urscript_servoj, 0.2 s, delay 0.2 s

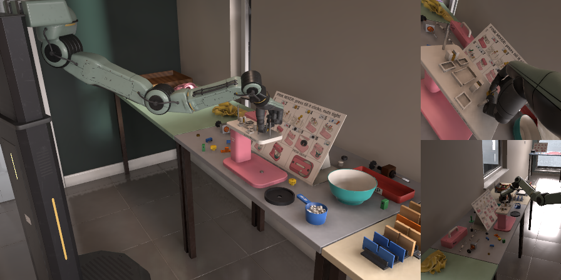R joints 59 59 49 34 -85 -58, 578 -583 996, 5 -2 -100, 100 4 5, 4, tips 23 39 128, 25 70 130, 8 54 76, -14 51 67. Torso joints 615. Base. Camera -580 -1388 1549, 66 64 -39, 69 -73 -3
servoj([1.0267, 1.0263, 0.8518, 0.5867, -1.4909, -1.0038])
rq_move(247)
set_thumb([0.023, 0.039, 0.128])
set_index([0.025, 0.070, 0.130])
set_middle([0.008, 0.054, 0.076])
set_ring([-0.014, 0.051, 0.067])
set_torso([0.615])
set_base([0.000, 0.000, 0.0000])

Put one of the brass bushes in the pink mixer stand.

servoj([1.0265, 1.0188, 0.8442, 0.5873, -1.4773, -1.0129])
rq_move(255)
set_thumb([0.023, 0.049, 0.124])
set_index([0.026, 0.061, 0.126])
set_middle([0.008, 0.053, 0.076])
